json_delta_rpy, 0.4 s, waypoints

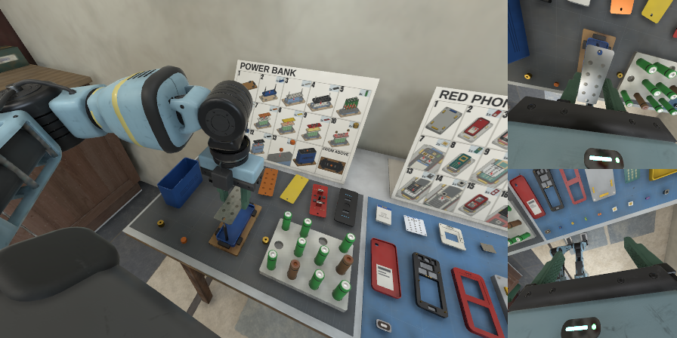R 371 -312 229, 0 0 -100, 0 -100 0, 110. L 435 210 105, 0 1 -100, 7 -100 -1, 41. Base. Head 28 43. Camera 205 39 460, 64 34 -68, 47 -88 0

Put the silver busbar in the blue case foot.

{"right": {"position": {"x": 0.1, "y": 0.1, "z": -0.2}}, "left": {"position": {"x": -0.6, "y": 0.0, "z": -25.9}, "rotation": {"roll": 0.1, "pitch": 0.2, "yaw": 0.4}, "grip": 0.30}, "base": {"forward": 0.3, "left": 0.1, "turn_left": -0.1}}
